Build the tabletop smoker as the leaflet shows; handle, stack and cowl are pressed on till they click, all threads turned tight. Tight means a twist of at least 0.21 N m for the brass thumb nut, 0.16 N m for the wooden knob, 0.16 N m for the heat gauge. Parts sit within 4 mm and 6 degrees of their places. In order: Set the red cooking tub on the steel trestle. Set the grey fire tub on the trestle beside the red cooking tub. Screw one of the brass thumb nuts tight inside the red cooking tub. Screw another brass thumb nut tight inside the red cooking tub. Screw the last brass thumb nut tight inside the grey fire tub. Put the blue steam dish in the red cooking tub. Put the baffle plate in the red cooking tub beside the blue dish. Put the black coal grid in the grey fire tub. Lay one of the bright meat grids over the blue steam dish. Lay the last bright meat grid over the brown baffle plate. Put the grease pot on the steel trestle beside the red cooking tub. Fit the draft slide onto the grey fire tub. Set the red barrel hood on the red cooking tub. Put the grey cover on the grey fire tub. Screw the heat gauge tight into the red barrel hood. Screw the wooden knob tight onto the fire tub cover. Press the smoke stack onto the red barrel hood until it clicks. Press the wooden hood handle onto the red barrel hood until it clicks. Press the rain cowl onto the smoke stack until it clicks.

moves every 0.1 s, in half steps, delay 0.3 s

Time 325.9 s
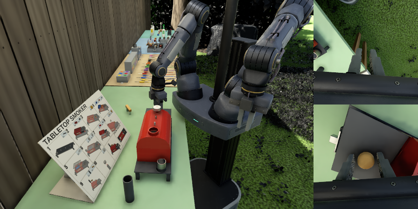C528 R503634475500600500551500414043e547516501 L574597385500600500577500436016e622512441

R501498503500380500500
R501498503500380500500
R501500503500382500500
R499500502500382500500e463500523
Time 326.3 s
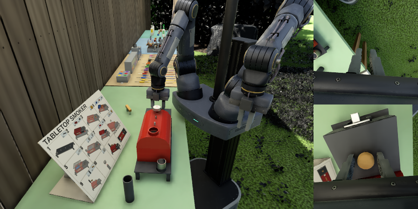C528 R503634475500600500600500499043e534513510 L574597385500600500577500436016e622512441

R501498503500380500500
R502498501500382500500
R501500503500384500500
R501500503500380500500
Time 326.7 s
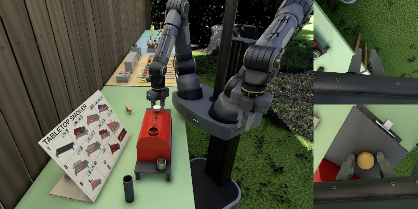C528 R503634475500600500572500570043e527513515 L574597385500600500577500436016e623512441

R501500503500380500500e470504519
R501498503500380500500
R502498501500382500500
R501500503500386500500
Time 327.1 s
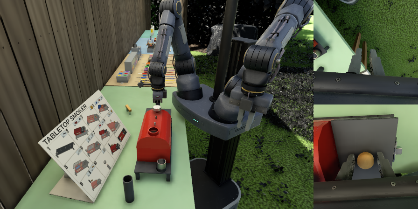C528 R503634475500600500479500598043e517514521 L574597385500600500577500436016e623512441

R501500503500426500500
hold
R502498501498496499500
hold
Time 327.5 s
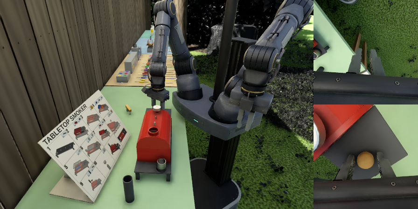C528 R503634475500600501413500549043e511516524 L574597385500600500577500436016e623512441

hold
R501500503500500500483
hold
hold
